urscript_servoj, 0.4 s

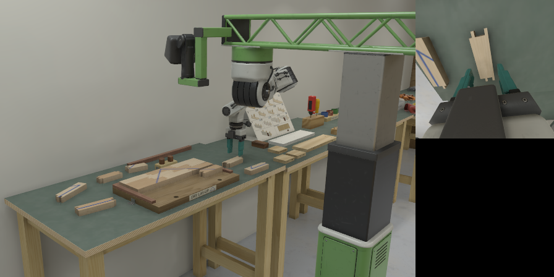R joints 78 93 -121 91 93 -58 -84, 734 -401 63, 0 1 -100, 100 8 0, 56. Torso joints 501. Base. Camera -568 1139 677, 67 -69 -26, -72 -70 1
servoj([1.3637, 1.6151, -2.1203, 1.5837, 1.6212, -1.0184, -1.4618])
rq_move(104)
set_torso([0.501])
set_base([0.000, 0.000, 0.0000])

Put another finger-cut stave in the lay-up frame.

servoj([1.3332, 1.5494, -2.1744, 1.5209, 1.5839, -0.9630, -1.4676])
